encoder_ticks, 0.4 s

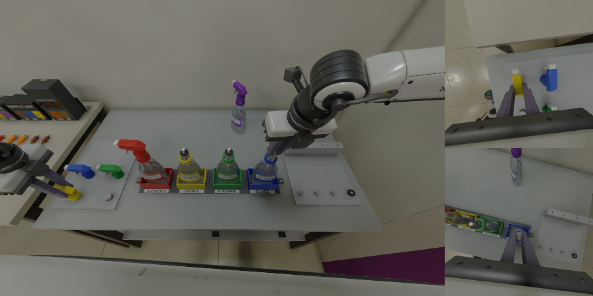R joints 113 39 -112 122 -94 70 -105, 434 -128 954, 27 4 -96, 15 -99 0, 15. L joints 104 94 -123 100 -94 71 -78, 333 535 817, 0 0 -100, 100 8 0, 21. Torso joints 362. Base. Head 3 52. Camera 145 5 1324, 61 4 -79, 6 -100 0
3330,2488,777,3438,974,2843,854,15,3227,3114,649,3188,973,2856,1158,21,362,0,0,2048,2087,2639

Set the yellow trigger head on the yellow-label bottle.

3331,2488,777,3437,975,2844,853,30,3267,3118,756,3274,989,3008,1248,0,362,0,0,2048,2085,2639
